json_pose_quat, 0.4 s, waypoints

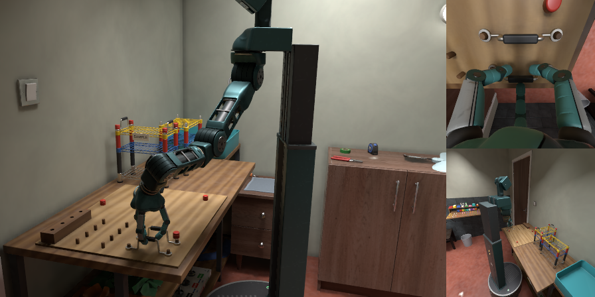R 403 411 59, 0 0 -100, -68 73 0, 36, tips 0 -26 152, 22 13 153, -23 13 152. Base. Camera 228 1478 603, -4 -97 -24, -100 4 2
{"arm": {"position": [0.403, 0.411, 0.059], "rotation": [0.000, -0.366, 0.931, 0.001], "gripper": 0.036, "thumb": [0.000, -0.026, 0.152], "index": [0.022, 0.013, 0.153], "middle": [-0.023, 0.013, 0.152]}, "base": [0.000, 0.000, 0.000]}

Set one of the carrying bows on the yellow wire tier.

{"arm": {"gripper": 0.021, "thumb": [0.000, -0.020, 0.152], "index": [0.015, 0.008, 0.153], "middle": [-0.017, 0.010, 0.152]}}
